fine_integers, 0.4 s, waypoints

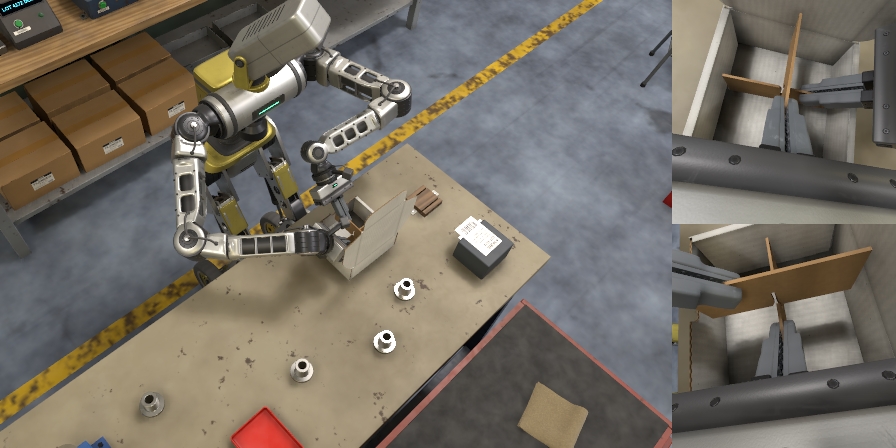R 489 -56 47, 2 71 -71, 100 -3 0, 2. L 452 -18 86, 69 -3 -72, -4 -100 0, 2. Base. Camera 1026 -787 1429, -35 45 -82, 71 70 8
48853,-5613,4665,-17853,-17405,-7429,208,45180,-1806,8638,28993,-512,11661,207,0,0,0

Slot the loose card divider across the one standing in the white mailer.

48863,-5605,4628,-17858,-17398,-7444,0,45207,-1775,5443,28989,-512,11643,10,-1,-1,-3
